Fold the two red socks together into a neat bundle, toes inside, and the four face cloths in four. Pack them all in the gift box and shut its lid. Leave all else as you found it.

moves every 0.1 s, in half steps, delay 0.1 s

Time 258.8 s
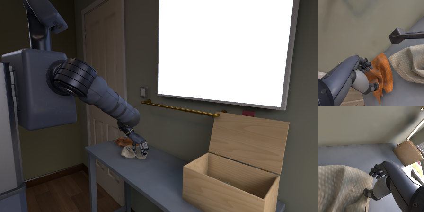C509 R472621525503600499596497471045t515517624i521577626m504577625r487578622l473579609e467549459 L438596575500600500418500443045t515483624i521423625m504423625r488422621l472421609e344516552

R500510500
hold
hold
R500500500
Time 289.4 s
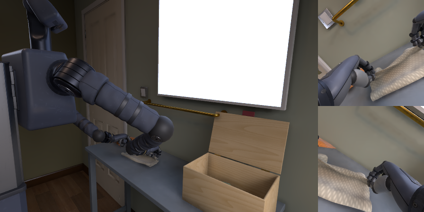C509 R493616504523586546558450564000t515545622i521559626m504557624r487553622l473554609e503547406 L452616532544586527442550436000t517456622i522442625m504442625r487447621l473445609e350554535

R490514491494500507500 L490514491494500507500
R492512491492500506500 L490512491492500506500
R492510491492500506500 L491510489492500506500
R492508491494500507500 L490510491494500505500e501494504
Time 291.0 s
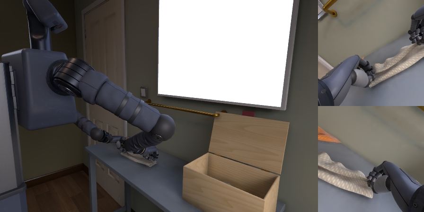C509 R488618499513592536563464569000t515545622i521559626m504557624r487553622l473554609e505544405 L447618527535592517437536431000t517456622i522442625m504442625r487447621l473445609e349552537

R495472494497500503500 L497478497497500503500
R493470494497500503500 L495476496497500503500
R493468494497500503500 L495474496497500503500
R492468493494500505500 L497474495494500505500e500482513
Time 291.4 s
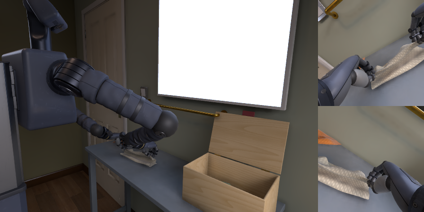C509 R487612498512593534563467570000t515545622i521559626m504557624r487553622l473554609e507541403 L446613526532593515437533430000t517456622i522442625m504442625r487447621l473445609e348549538

R490468491494500505500 L496474493494500505500e502480513
R491466489494500505500 L492472491494500507500
R489464486494500507500 L490470491494500507500
R484464483491500508500e512472495 L490470491493500508500
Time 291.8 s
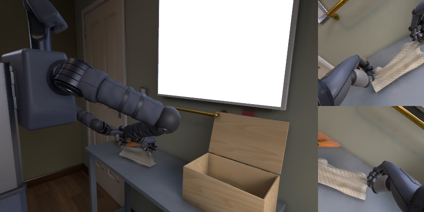C509 R485604496508595530565472571000t515545622i521559626m504557624r487553622l473554609e509537402 L445608525529595511435528429000t517456622i522442625m504442625r487447621l473445609e348545541

R484466483492500506500e511472497 L489472488491500508500
R484470483492500506500 L489476486492500506500
R482478482494500507500 L489484486494500507500
R485486481494500505500 L487490488494500505500
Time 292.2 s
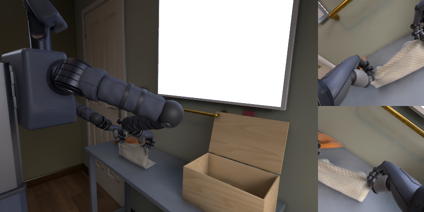C509 R481597492503597525566479572000t515544622i521559626m504557624r487553622l473554609e511532400 L442602522524597505434520427000t517456622i522442625m504442625r487447621l473445609e347542543

R485496481495500503500r500499500 L487498488495500503500
R484502483497500503500m500496499 L487504486497500503500
R484508485497500503500 L489510486
R484512485 L489512486498500501500
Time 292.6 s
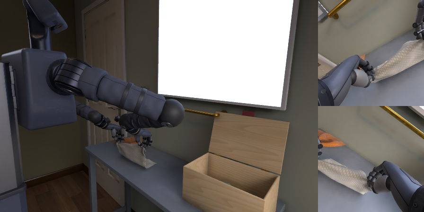C509 R478595488501598522566483573000t515544622i521559626m504557625r487553622l473554609e511531399 L440601519521598502434516427000t517456622i522442625m504442625r487447621l473445609e346542543

R486516485498498501500t502513495m500496498 L489514488498500501500
R487520486 L491514489
R489520486499500502500 L490516491499500502500e500502500
R491516489 L492514491
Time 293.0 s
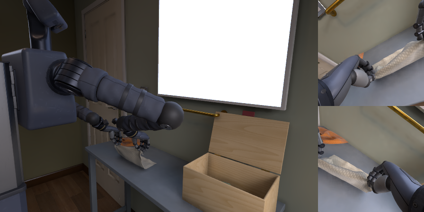C509 R475599485499598520566485574000t515545622i521559626m504556625r487552622l473554609e510533398 L437604516520598501434514427000t517456622i522442625m504442625r487447621l473445609e345543542

R493508494
Ri499487495m500495498
R500500500 L500500500
hold
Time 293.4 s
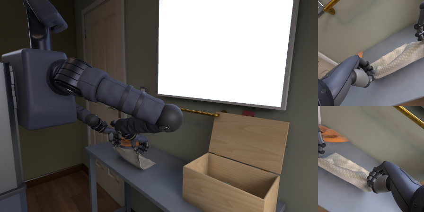C509 R473601483499598520566486573000t515545622i521559626m504556625r487552622l473554609e510535397 L436606515519598501433514427000t517456622i522442625m504442625r487447621l473445609e345544542

Rl500499500
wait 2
R501500502501500498500 L499500502501500498500
R503502505504500495500e500500506 L501500502504500495500
R503504505506500493500 L501502502506500493500
R505504506509500492500 L503502503508500494500
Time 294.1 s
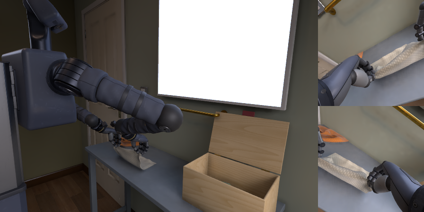C509 R474601484500598521566484573000t515545622i520559626m504556625r487552622l473553609e510535398 L436606515521598502434516427000t517456622i522442625m504442625r487447621l473445609e345544541

R507506506509500492500 L503504505508500494500
R508508509509502492500 L505506506509500492500
R510512509509502490500 L506506508509500490500
R509512511511500491500 L506508508509500490500
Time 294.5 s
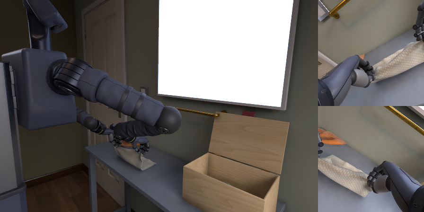C509 R475603485506596527565475572000t515545622i520559626m504556625r488552622l473553609e509537398 L438607517526596508435524428000t517456622i522442625m504442625r487447621l473445609e344546540

R511514514512500489500 L506510508511500491500
R513516514512500489500 L510510509511500491500
R514520515514500489500 L511512512512500489500
R514524517514500487500 L511516512512500489500
